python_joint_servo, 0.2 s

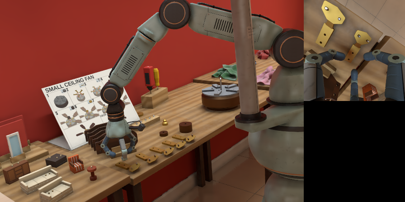R joints -57 60 79 -7 39 -50, 309 498 46, 0 -1 -100, -38 92 -1, 48, tips 0 -32 133, 28 16 133, -28 16 133. Torso joints 314. Base. Camera -889 845 617, 89 -36 -29, -41 -91 -11
arm.servo_j([-0.992, 1.039, 1.384, -0.119, 0.685, -0.880])
arm.gripper.move(0.048)
arm.move_thumb(0.000, -0.032, 0.133)
arm.move_index(0.028, 0.016, 0.133)
arm.move_middle(-0.028, 0.016, 0.133)
torso.move(0.314)
base.move(0.000, 0.000, 0.000)

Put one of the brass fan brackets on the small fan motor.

arm.servo_j([-0.997, 1.042, 1.383, -0.116, 0.679, -0.881])
arm.gripper.move(0.049)
arm.move_thumb(0.000, -0.033, 0.133)
